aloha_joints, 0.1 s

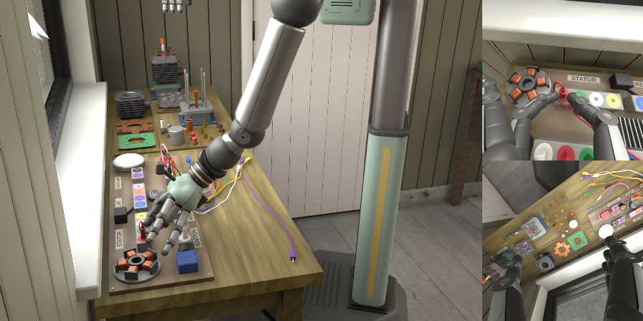R joints 127 -2 -118 79 -68 42 80, 547 40 454, 0 0 -100, 0 100 0, 126, tips 0 -75 145, 23 74 147, 0 74 147, -23 74 147. L joints 41 84 -113 86 25 -25 -159, 405 694 71, 65 39 -66, 49 -87 -3, 12, tips 0 16 145, 23 -100 132, 0 -14 146, -23 -99 132. Torso joints 910. Base. Camera -32 1587 686, 22 -88 -43, -97 -24 -1
[0.724, 1.466, -1.965, 1.494, 0.437, -0.433, -2.780, 0.10, 0.000, 0.016, 0.145, 0.023, -0.100, 0.132, 0.000, -0.014, 0.146, -0.023, -0.099, 0.132, 2.224, -0.038, -2.065, 1.382, -1.188, 0.735, 1.399, 1.00, 0.000, -0.075, 0.145, 0.023, 0.074, 0.147, 0.000, 0.074, 0.147, -0.023, 0.074, 0.147, 0.910, 0.000, 0.000, 0.000]

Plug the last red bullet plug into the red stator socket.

[0.767, 1.562, -1.922, 1.677, 0.327, -0.524, -2.787, 0.13, 0.000, 0.018, 0.145, 0.023, -0.103, 0.129, 0.000, -0.017, 0.147, -0.023, -0.103, 0.129, 2.224, -0.036, -2.065, 1.385, -1.188, 0.733, 1.399, 1.00, 0.000, -0.075, 0.145, 0.023, 0.074, 0.147, 0.000, 0.074, 0.147, -0.023, 0.074, 0.147, 0.910, 0.000, 0.000, 0.000]
